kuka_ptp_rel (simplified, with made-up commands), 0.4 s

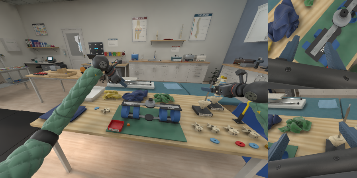R joints -11 52 55 138 -127 76 11, 523 -647 315, 93 -20 -29, -16 -97 17, 110. L joints 66 13 -39 107 -111 94 -17, 748 -118 313, 26 -64 -72, -96 -10 -26, 56. Torso joints 522. Base. Camera 148 -29 536, 88 -24 -41, -26 -97 0

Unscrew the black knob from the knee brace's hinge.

R: PTP_REL {A1 -0.09, A2 -0.19, A3 -0.05, A4 0.14, A5 -0.14, A6 -0.08, A7 -0.05}
L: PTP_REL {A1 6.60, A2 -3.93, A3 -7.80, A4 -5.70, A5 5.59, A6 4.69, A7 -6.90}
SET_torso({t1 2.2})
